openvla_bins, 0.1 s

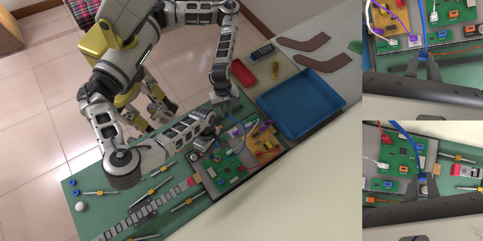R 114 141 697, 19 74 64, -61 60 -52, 18. L 201 -29 765, 28 70 66, -96 26 13, 18. Base. Camera 1631, 3 -36 -93

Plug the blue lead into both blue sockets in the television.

137 141 129 123 147 133 0 121 142 128 112 120 118 0 128 128 128
